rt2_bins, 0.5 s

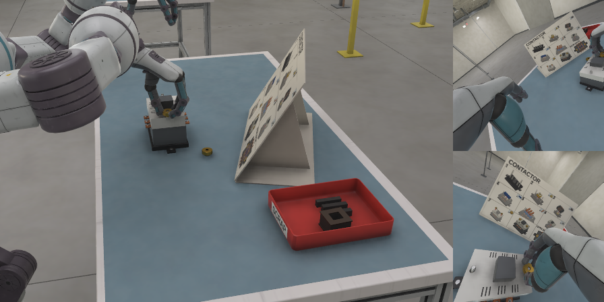R 613 231 114, 0 1 -100, 100 -10 0, 14, tips 15 40 152, 35 72 154, 8 77 154. L 464 628 240, 0 0 -100, -100 0 0, 119, tips 21 14 152, 30 -130 154, 6 -130 154. Base. Camera 949 -973 676, -13 86 -49, 99 15 0

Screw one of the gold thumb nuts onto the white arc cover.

0 128 128 128 128 127 93 254 130 129 127 128 127 128 128 128 128 128 128 128 128 128 128 0 128 128 128 128 128 128 128 128 128 128 128 128
